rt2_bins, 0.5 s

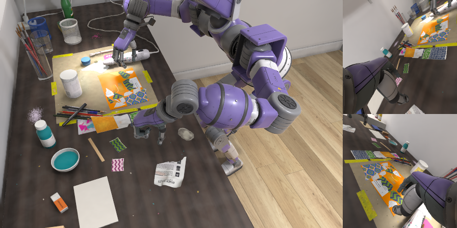R 492 -141 60, -5 5 -100, 94 35 -3, 40, tips 15 20 124, 21 75 125, 4 75 125, -12 74 122. L 596 313 97, 8 6 -100, -70 71 -1, 37, tips 15 -12 125, 15 -83 125, 6 -44 74, -10 -40 66. Camera 788 844 770, -32 -63 -71, -89 45 0

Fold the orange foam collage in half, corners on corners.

0 125 121 141 130 139 55 87 128 123 128 128 132 128 128 133 128 128 133 128 121 52 128 131 125 84 151 128 128 128 128 128 128 128 128 128 128 128 128
